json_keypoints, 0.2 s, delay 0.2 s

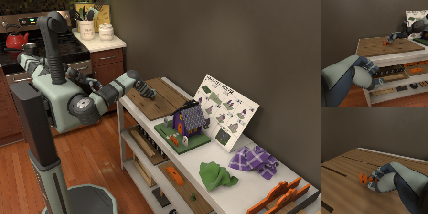R 672 55 42, 16 69 -70, 98 -21 1, 7, tips 13 31 104, 18 50 105, 3 50 104, -10 55 102. L 403 271 81, 0 -71 -70, -100 0 0, 26, tips 13 -20 104, 18 -58 105, 4 -59 105, -10 -59 102. Base. Camera -355 -1117 943, 59 60 -54, 72 -69 3
{"right": {"points": [653.1, -27.7, 126.6, 659.2, 58.3, 42.1, 685.2, 52.7, 42.4], "thumb": [13.0, 31.0, 104.3], "index": [17.7, 50.3, 104.7], "middle": [3.3, 49.9, 104.2], "ring": [-10.3, 55.1, 102.4]}, "left": {"points": [403.1, 356.8, 165.1, 380.4, 271.1, 81.0, 426.4, 271.2, 81.1], "thumb": [13.0, -20.1, 104.2], "index": [17.5, -58.5, 105.2], "middle": [3.9, -58.8, 104.7], "ring": [-10.1, -59.0, 102.0]}, "base": [0.0, 0.0, 0.000]}

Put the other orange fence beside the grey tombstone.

{"right": {"points": [653.2, -27.6, 126.6, 662.5, 57.6, 42.1, 682.0, 53.4, 42.4], "thumb": [14.3, 44.1, 101.0], "index": [17.8, 43.9, 103.4], "middle": [3.3, 43.9, 102.3], "ring": [-10.4, 55.6, 102.4]}, "left": {"points": [402.9, 356.5, 165.2, 380.3, 270.8, 81.1, 426.3, 270.9, 81.2], "thumb": [13.2, -19.8, 103.9], "middle": [3.9, -58.8, 104.8], "ring": [-10.1, -58.9, 102.0]}}
